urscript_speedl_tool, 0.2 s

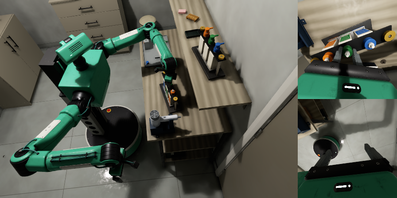R -221 919 235, 0 100 0, -11 0 -99, 110. L 43 1079 854, -1 100 1, 32 -1 95, 32. Base. Camera 1250, -8 82 56, 99 10 0

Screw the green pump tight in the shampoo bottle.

speedl(in_tool([0.000, 0.000, 0.000, 0.00, 0.00, 0.00]), a=5) # right
rq_move(0) # right
speedl(in_tool([-0.002, -0.001, 0.001, 0.00, -0.02, 2.06]), a=5) # left
rq_move(188) # left
set_base([0.000, 0.000, 0.00])
